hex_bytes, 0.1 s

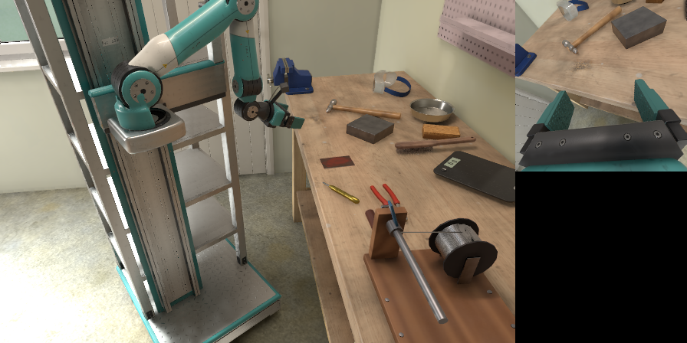R 87 553 1158, 79 41 46, 46 11 -88, 94. Camera 804, -3 56 83, 100 6 0

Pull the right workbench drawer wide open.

79F80B82C800800800000
